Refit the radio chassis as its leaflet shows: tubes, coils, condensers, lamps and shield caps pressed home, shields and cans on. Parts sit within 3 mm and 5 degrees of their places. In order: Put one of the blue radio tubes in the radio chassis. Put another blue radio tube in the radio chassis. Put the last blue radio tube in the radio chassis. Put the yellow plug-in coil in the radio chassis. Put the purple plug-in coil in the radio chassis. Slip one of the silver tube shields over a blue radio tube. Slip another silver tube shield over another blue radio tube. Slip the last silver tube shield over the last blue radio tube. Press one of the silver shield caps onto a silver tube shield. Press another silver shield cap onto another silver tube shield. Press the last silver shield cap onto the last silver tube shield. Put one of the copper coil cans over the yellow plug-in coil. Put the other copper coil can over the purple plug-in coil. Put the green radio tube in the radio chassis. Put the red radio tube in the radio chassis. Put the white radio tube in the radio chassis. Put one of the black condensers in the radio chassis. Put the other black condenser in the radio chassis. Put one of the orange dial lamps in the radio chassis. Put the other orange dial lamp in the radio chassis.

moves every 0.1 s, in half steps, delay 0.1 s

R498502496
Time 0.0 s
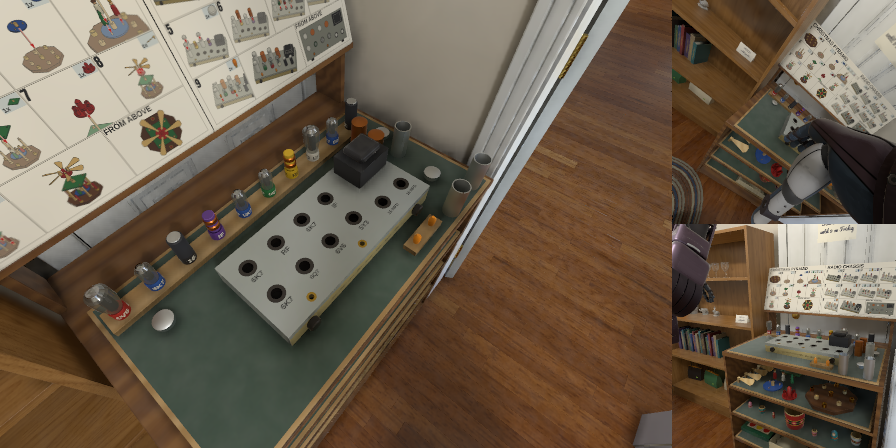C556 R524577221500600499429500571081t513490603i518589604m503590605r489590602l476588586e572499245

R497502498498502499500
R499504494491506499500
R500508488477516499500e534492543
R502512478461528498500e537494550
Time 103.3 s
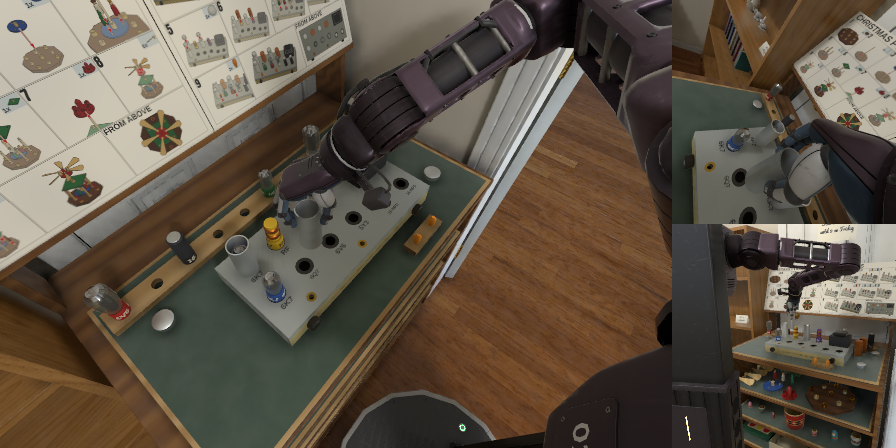C556 R485604319500600500400500498032t513516604i520559605m506560605r492536547l482535543e561546348

R442508439500478500500
R461510456500486500500
R478510470
R491506484500496500500
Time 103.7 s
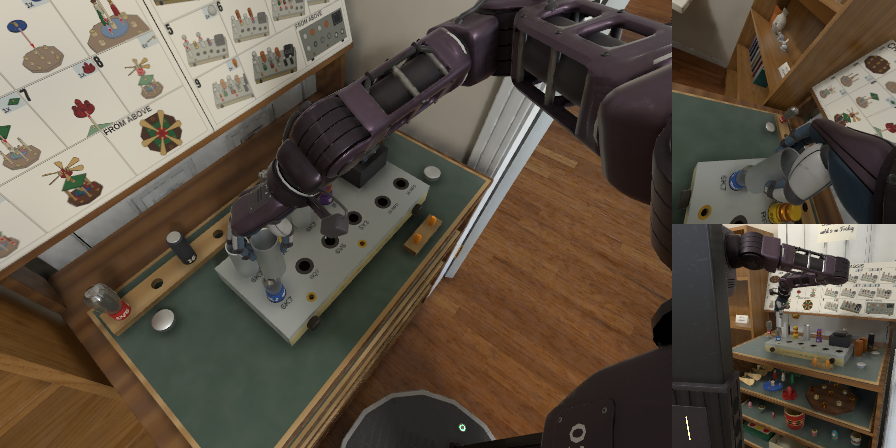C556 R474605309500600500401500484032t513516604i520559605m506560605r492536547l482535543e549552347

hold
hold
hold
hold
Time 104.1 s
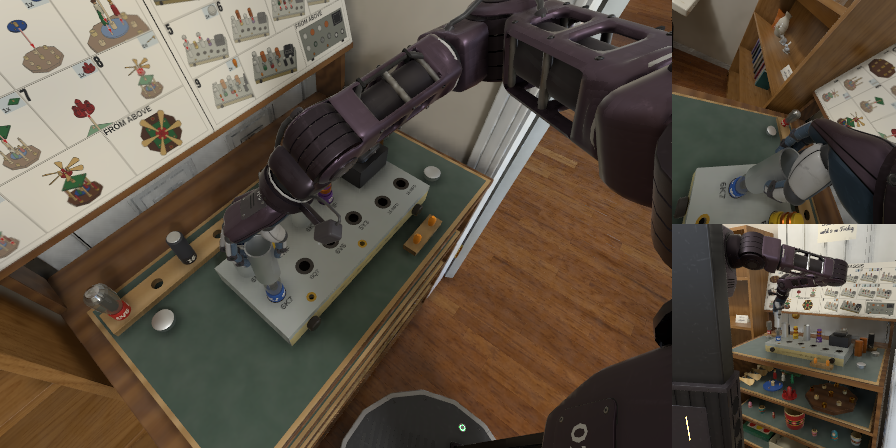C556 R474605308499600500401499483032t513516604i520559605m506560605r492536547l482535543e549552347

R502504492
R504504493
hold
hold
Rm499490496
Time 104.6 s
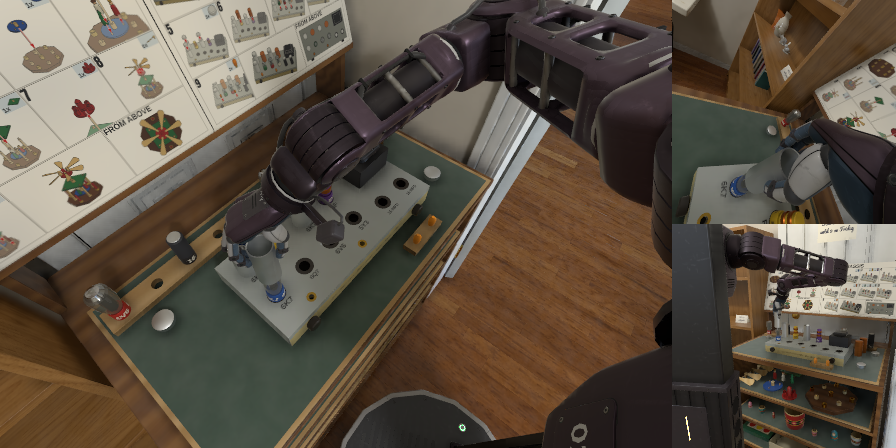C556 R474605308499600500401499483032t513516604i520559605m506560605r492536547l482535543e549552347

hold
hold
R500506491501500498500
R499508490503500499500t500510499i499497499m500493498
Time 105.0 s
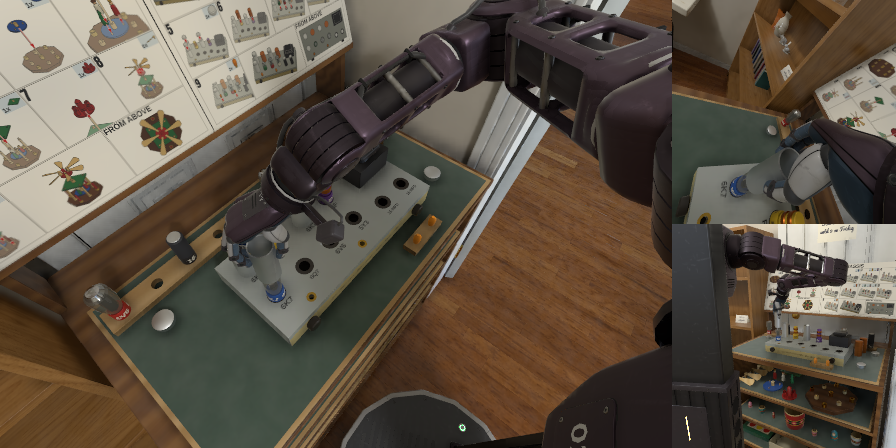C556 R474605308500600500401500484031t514516604i520559605m505559605r492536547l482535543e549552347

R499508490
R499510493
R501518494t500511498
R501528494
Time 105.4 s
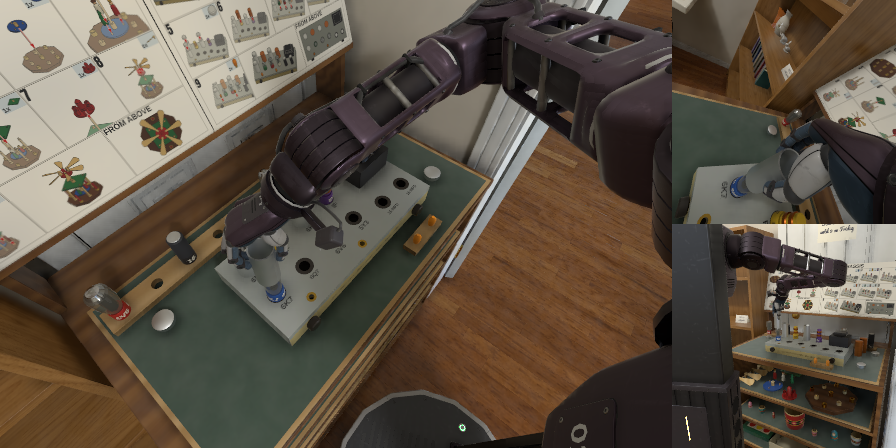C556 R474607308499600501401500484032t513515605i520559605m505559605r492536547l482535543e549553347

R501542494
R499554493
R501560494
R501560494
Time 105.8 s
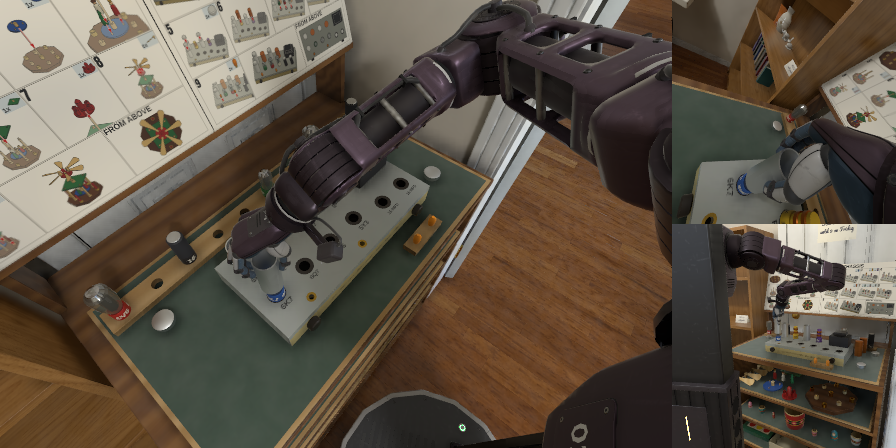C556 R474617308500600501401500484032t513515605i520559605m505559605r492536547l482535543e548557345

R501550494
R501538494
R501522494
hold
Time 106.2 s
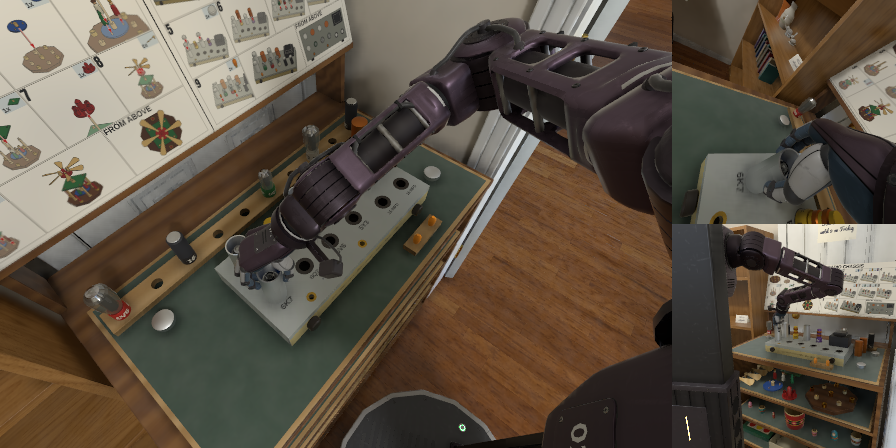C556 R474624308500600501401500484032t513515605i520559605m505559605r492536547l482535543e548561344

hold
Rt499508499i500497500m500495499
Rt500503500i500499500m500498500
R500504496t500499500i500501500m500501500
Rt500497500i500503500m500503500
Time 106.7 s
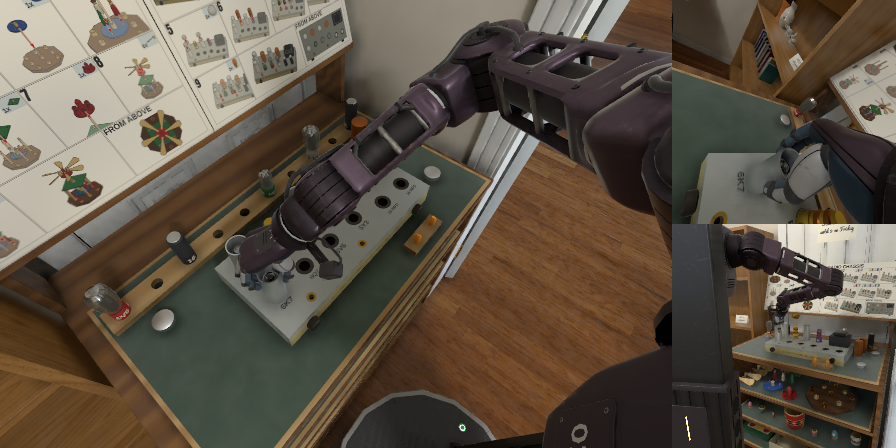C556 R474624308499600501401500484034t513514605i520560605m505560605r492536547l482535543e548561344

Rt500495500i500505500m500505500
Rt500492500i500509500m500510500r500500503l501498502
Rt500495500m500508500r500499503l501498503
Rt499498500i500505500r500499506l500499505
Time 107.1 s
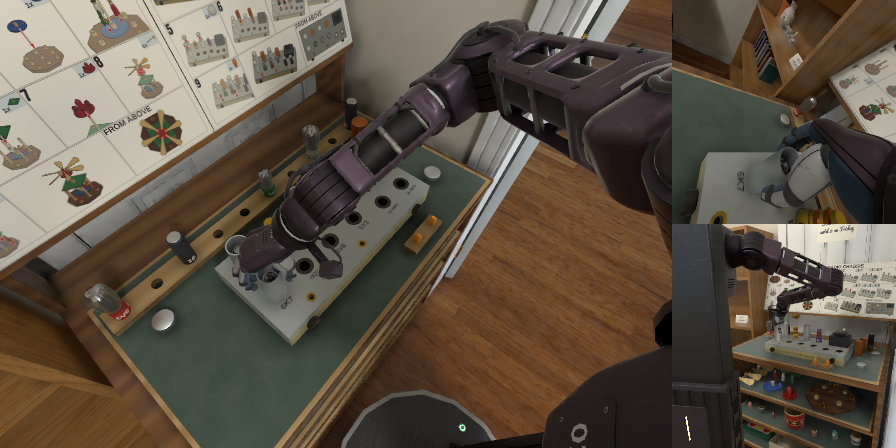C556 R474624308500600501401500484049t513507605i520569605m505570605r492535549l482533545e548561344

Rm501501500r500499504l500499504
Rr500499504
Rt500501500
R501504494l500500501
R501502494r500500501
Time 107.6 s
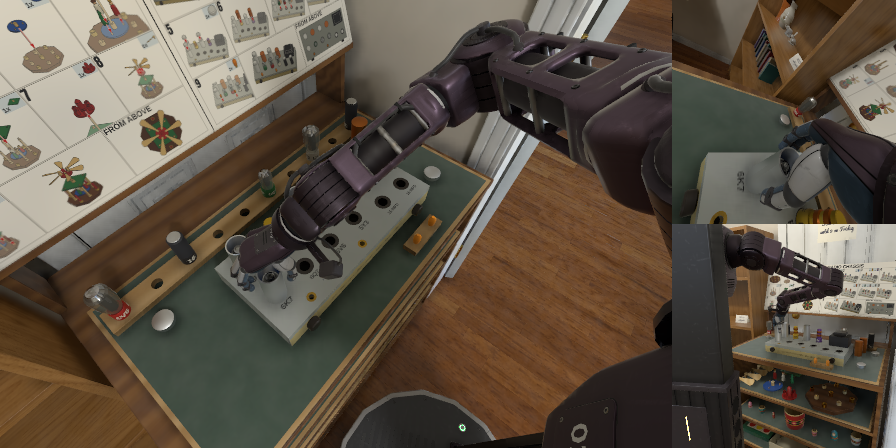C556 R474624308499600501401500484050t513508605i520570605m506571605r492534555l482532549e548561344

R501490494l500500501
R500476496
R504460500
R511452506
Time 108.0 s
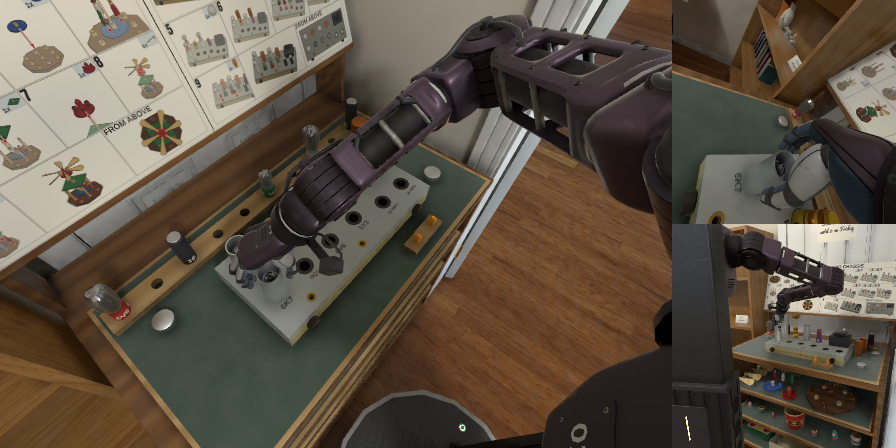C556 R474619308499600501401500484050t513508605i520570605m506571605r492534555l482532550e549558345

R512452500
R508462493
R496484486
R485502485
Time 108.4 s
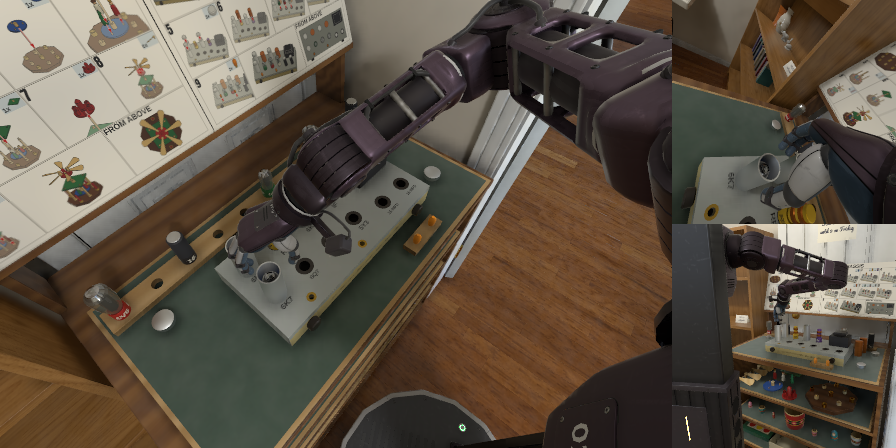C556 R476611309499600501401499484050t513508605i520570605m506571605r492534555l482532550e551554346

R485510485
hold
hold
hold
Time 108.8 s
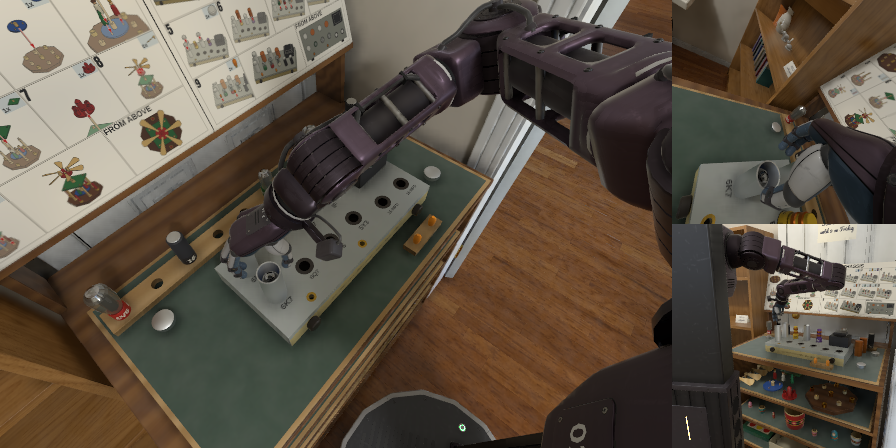C556 R474612308499600501401500484050t513508605i520570605m506571605r492534555l482532550e548556346

hold
R500502496
Re527486508
hold
Re529500509
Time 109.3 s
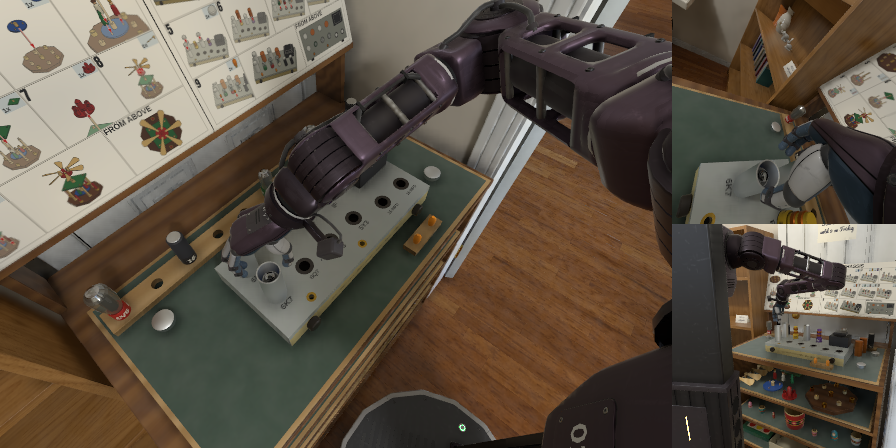C556 R474612308499600501401500484050t513508605i520570605m506571605r492534555l482532550e549556346

Re532506508
Re532512508
Re532510508
Re533512507
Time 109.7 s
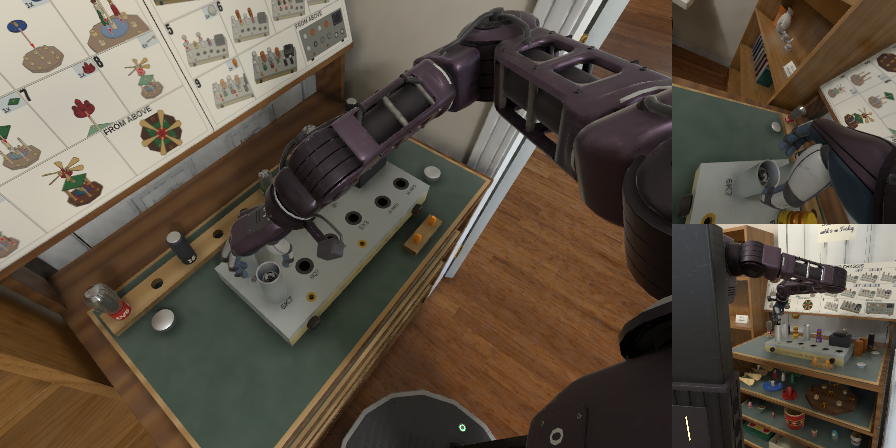C556 R474612308499600501401500484050t513508605i520570605m506571605r492534555l482532550e549560347

R499502493e533512507
Re533512507
Re533512507
Re534510505
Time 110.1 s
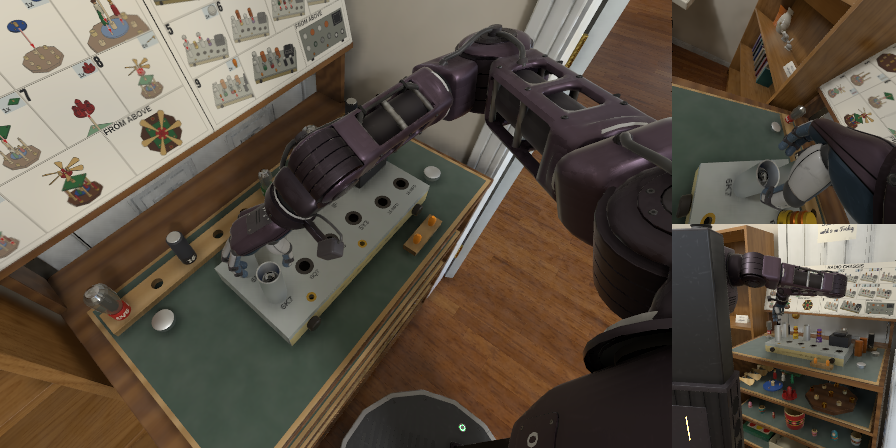C556 R474612308499600501401500484050t513508605i520570605m506571605r492534555l482532550e549566348

R499504493e534508505
R499506493e532502504
Re535502503
hold
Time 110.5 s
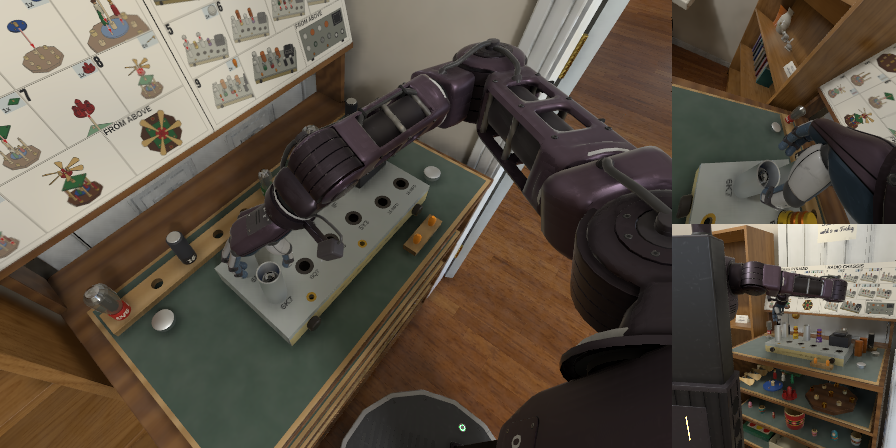C556 R474612308499600501401499484050t513508605i520570605m506571605r492534555l482532550e549569348

hold
hold
hold
R482504492
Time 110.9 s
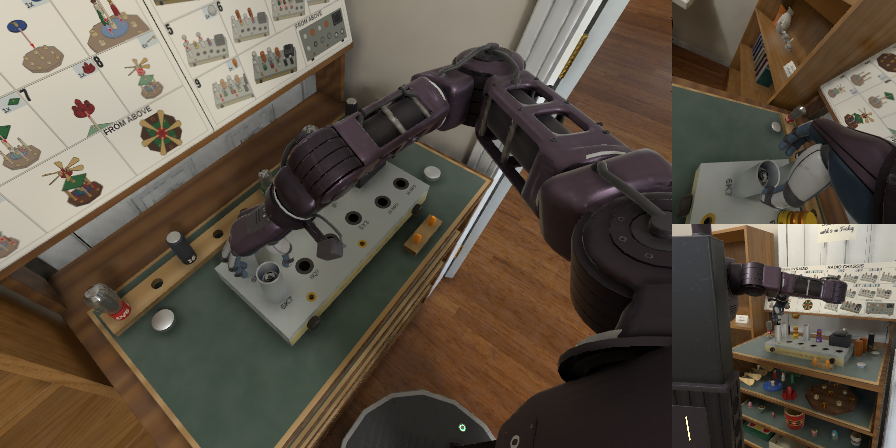C556 R474612308499600501401500484050t513508605i520570605m506571605r492534555l482532550e549569348

R460504490
R434510487
R416518486
R407534483e450514486
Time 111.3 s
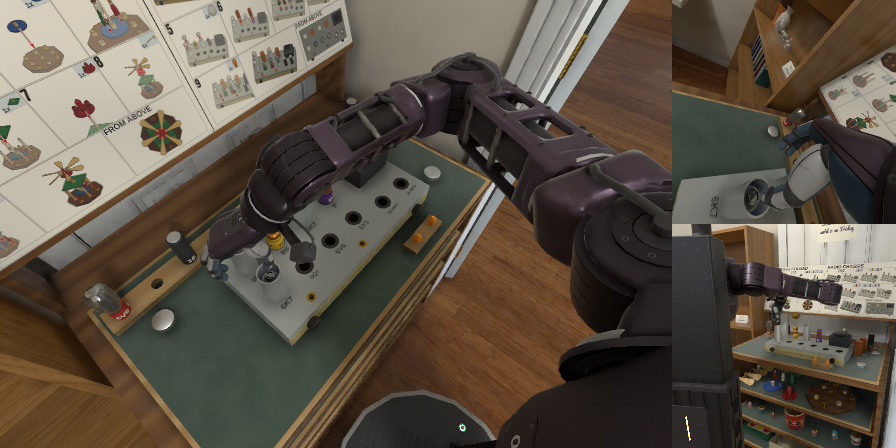C556 R462613307500600501401500483050t513508605i520570605m506571605r492534555l482532550e538573345

R405548482e451520482
R409560482
R416568483
R420574483499500502500
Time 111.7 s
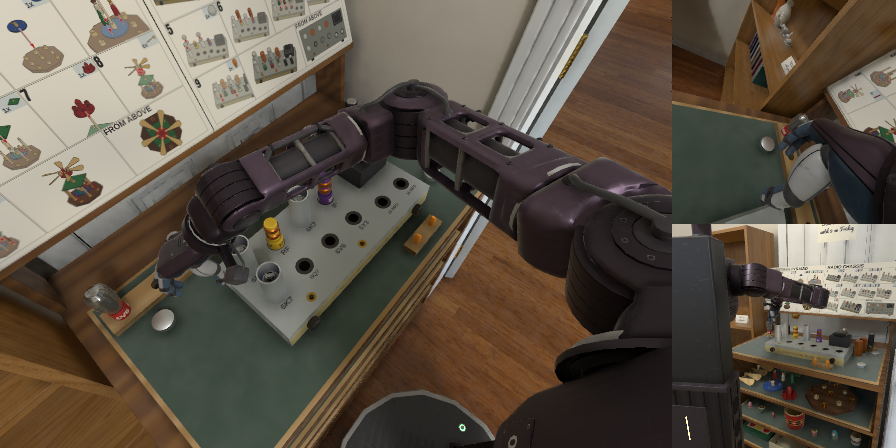C556 R444624304501600501401501483050t513508605i520570605m506571605r492534555l482532550e522579338

R424576485
R429570484
R433560484
R447544485
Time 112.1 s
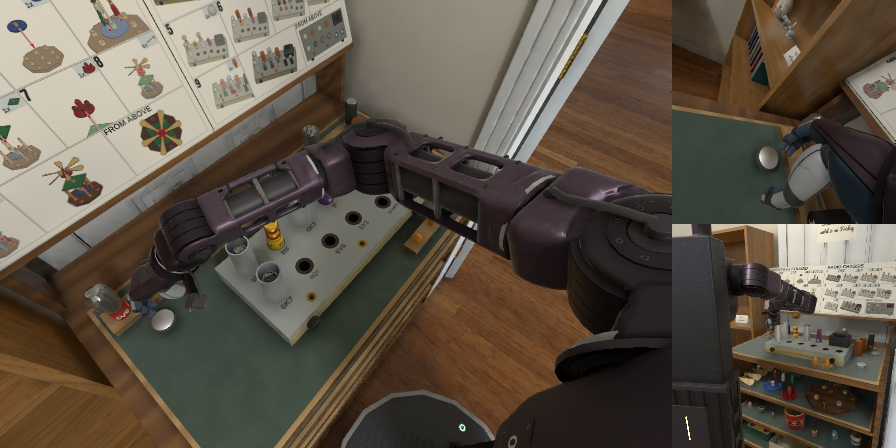C556 R429638301501600500401501483050t513508605i520570605m506571605r492534555l482532550e511586328

R466530488
R484516491
hold
hold
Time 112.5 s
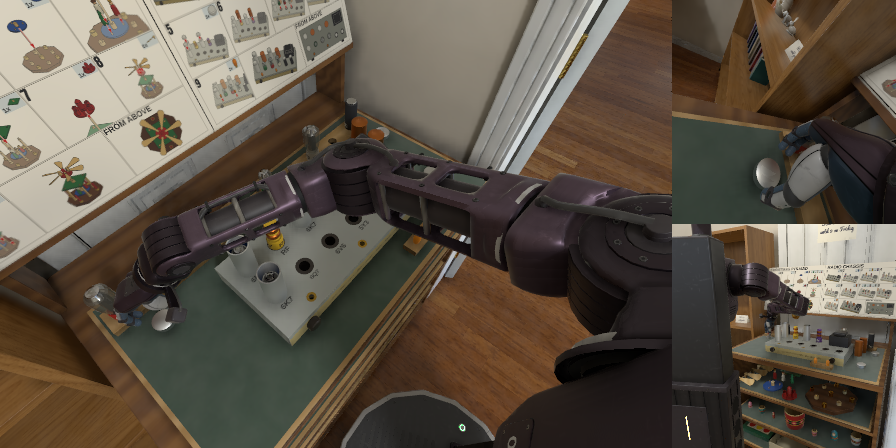C556 R424642300500600500401500483050t513508605i520570605m506571605r492534555l482532550e507588324

hold
hold
R500516496
R500530496
R503532495
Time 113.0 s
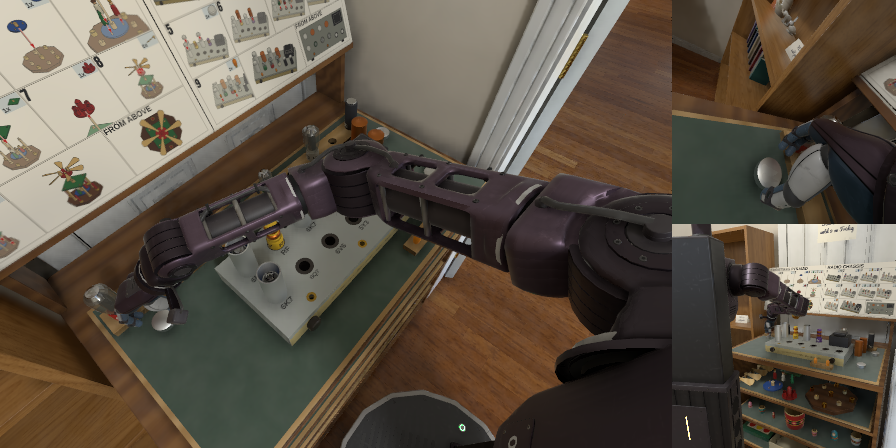C556 R424644300500600500401500483050t513508605i520570605m506571605r492534555l482532550e507589323

R502526496
R502516496
hold
hold
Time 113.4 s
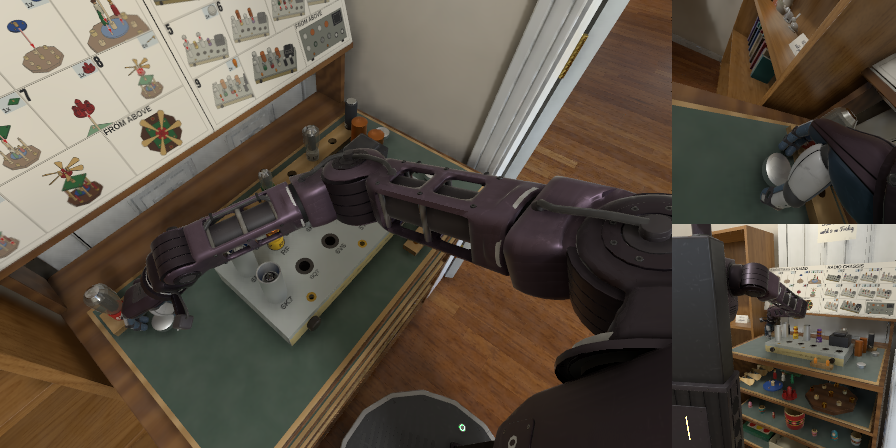C556 R424648300500600500401500483050t513508605i520570605m506571605r492534555l482532550e507591322

hold
hold
R504500497
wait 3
Rt500504500i500495500m500495500
hold
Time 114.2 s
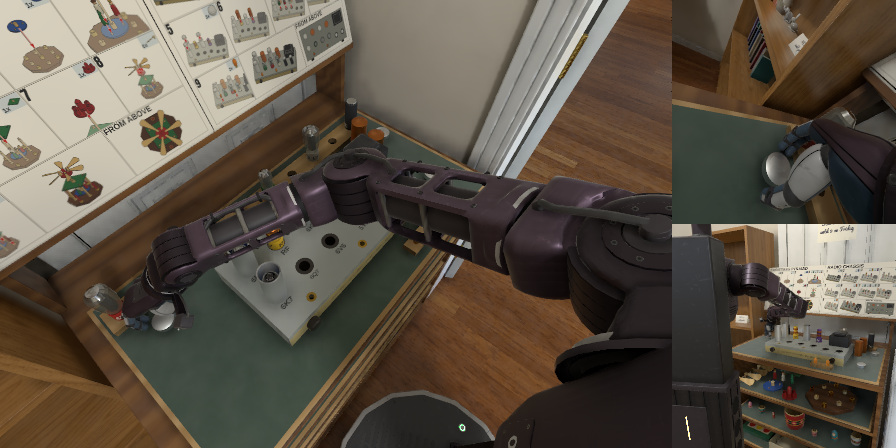C556 R424647300500600500401500483048t513509605i520569605m506569606r492534555l482532550e507591322

Rt500504500i500495500m500495500
Rt500504500i500495500m500495500
Rt500504500i500495500m500494500
Rt500504500i500495500m500495500
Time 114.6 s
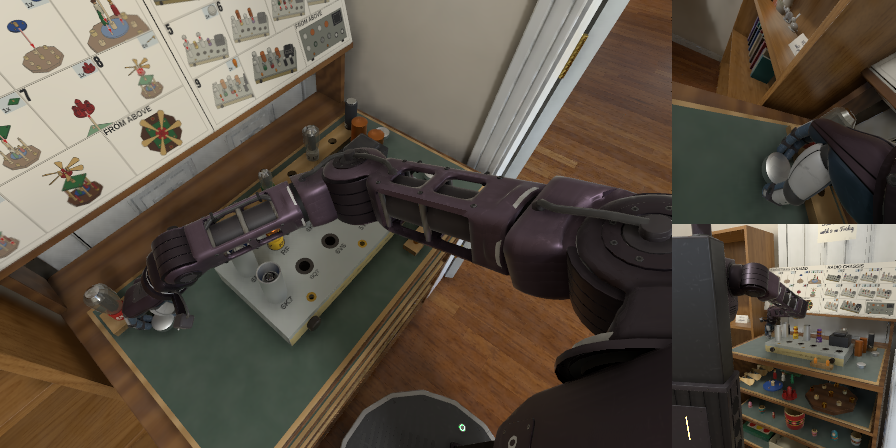C556 R424647300500600500401500483036t513514605i520562605m506562606r492534555l482532550e507591322

Rt500505500i500495500m500494500
Rt500500499i500499500m500497500
Rt501512498i499495499m500495498r500500499
Rt502525493i499489497m499490495r500500497l501501498
Rt503534488i498485495m499485493
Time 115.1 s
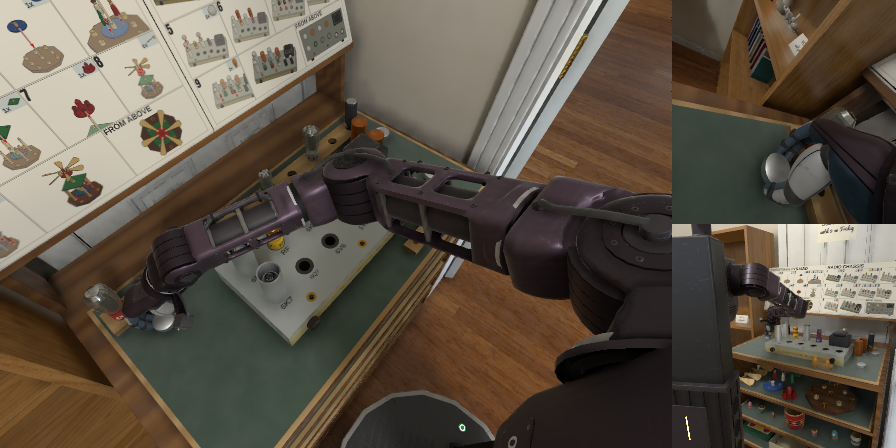C556 R424647300500600500401500483032t513515604i520560605m506559605r492534555l482532550e507591322

Rt503532489i498485495
Rt503532489i498483495m500484494r500500498l500500498
R502504496r500500498
Rr500500498l500500498
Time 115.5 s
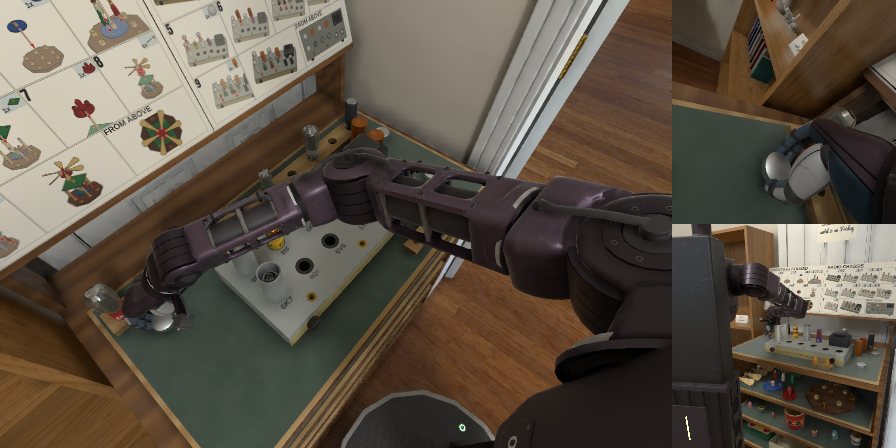C556 R424647300500600500401500483030t513517604i520560605m505559605r492534552l482533547e507591322

hold
R505496496r500500498l500501498
R507482499
R513458505
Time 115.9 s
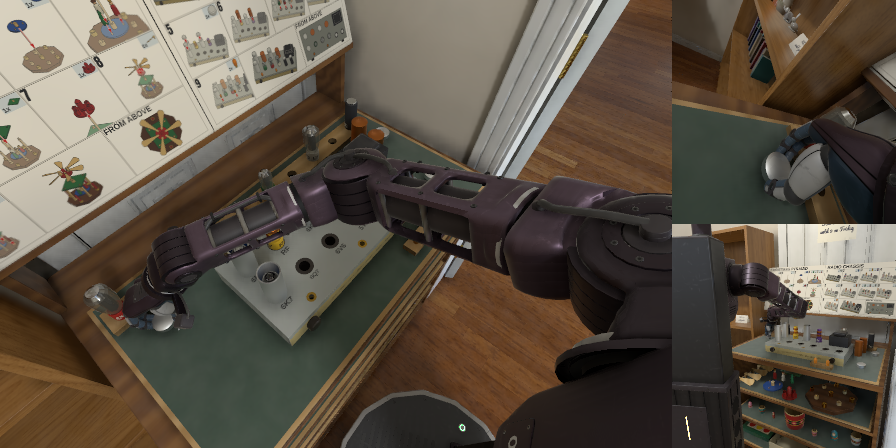C556 R424647300500600500401500483030t513517604i520559605m506558605r492534550l482534545e508590323

R526438512m499485494r500501498l500501498
R537424520e549456561
R546416528e560450565
R554416534e569448565
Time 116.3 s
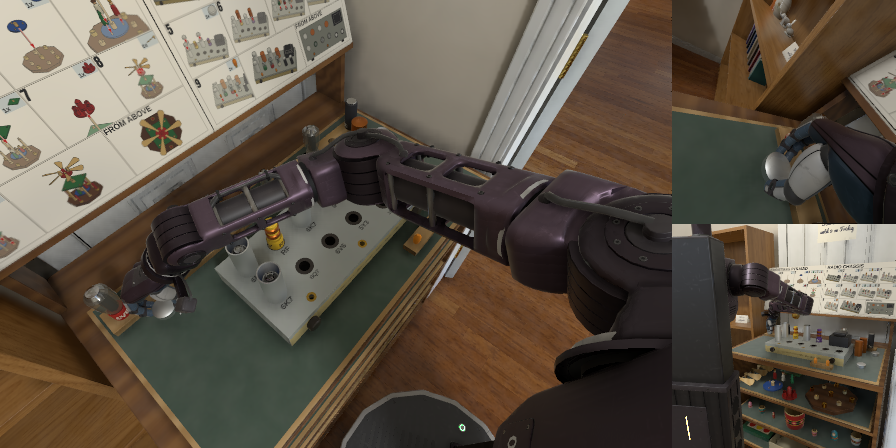C556 R429634304499600500401499484030t513517604i520559605m505558605r492535547l482535543e514583332

R562420541r499501500
R569428545
R576436544
R581450540
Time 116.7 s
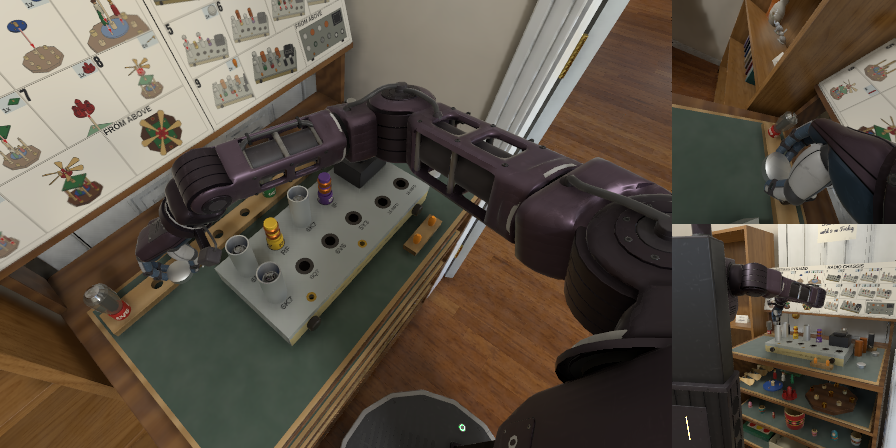C556 R442618313499600500401499484030t513517604i520559605m505558605r491535547l482535543e527574341

R582468534
R573490522
R554504509
R534510500
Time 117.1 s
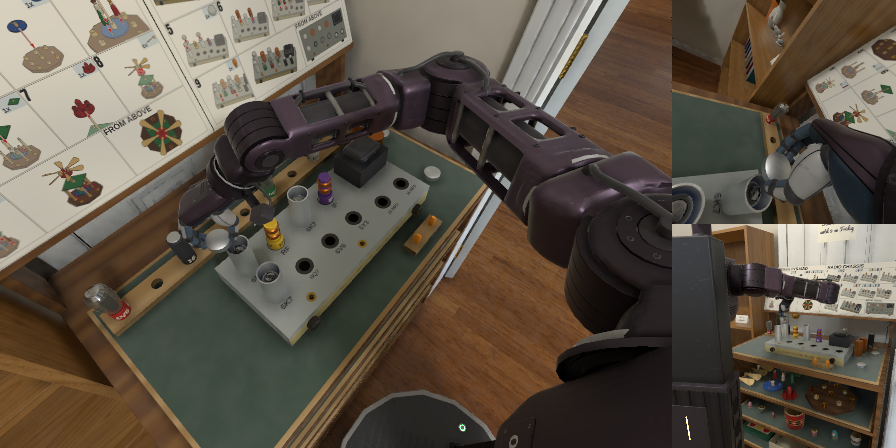C556 R457612320499600500401499484030t513517604i520559605m505558605r491535547l482535543e541570347

R514508496
hold
R499504493499500497500
hold
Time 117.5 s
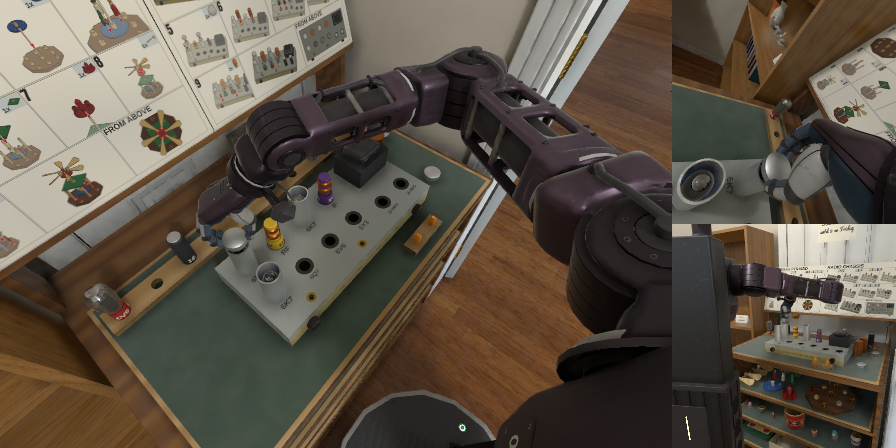C556 R460613321499600500401499484030t513517604i520559605m505558605r491535547l482535543e543570347

hold
R500506496498500499500
R500508496
R500514496499498497500
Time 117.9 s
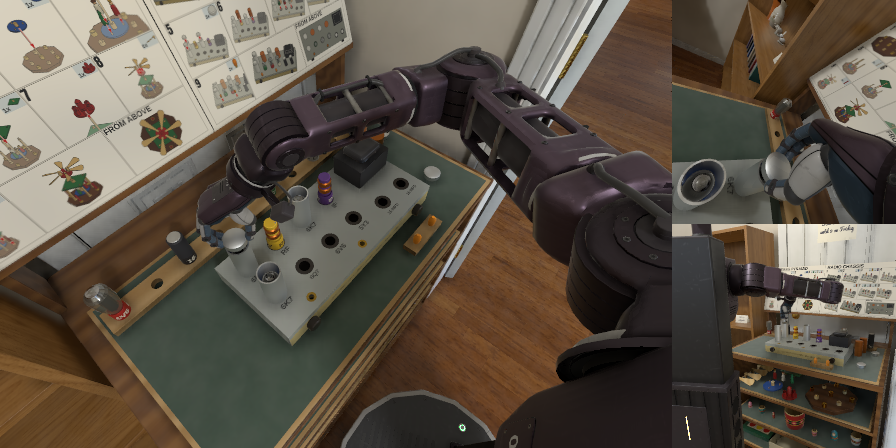C556 R460614321500600499401500484030t513517604i520559605m505558605r491535547l482535543e543570347

R500520496499498497500t502532488r500501499
R501524494
R501524494500500500500
R501524494
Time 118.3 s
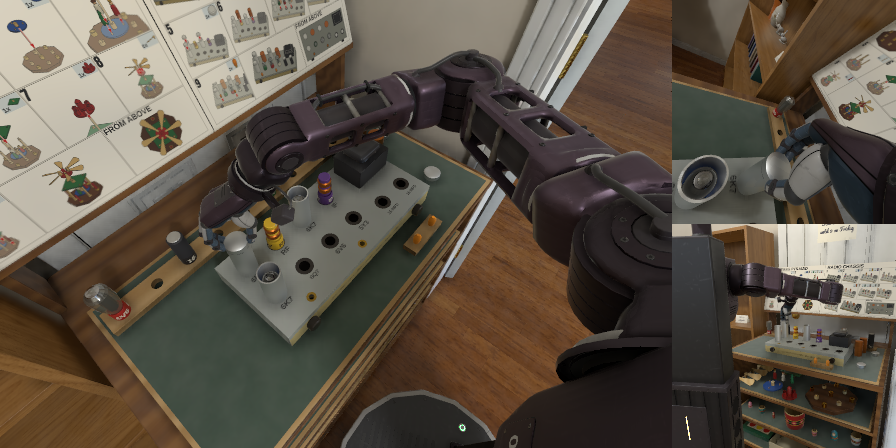C556 R460616321500600499401500483030t512517604i520559605m505558605r491536547l482535542e543571347

R501526494
R500528496
hold
hold
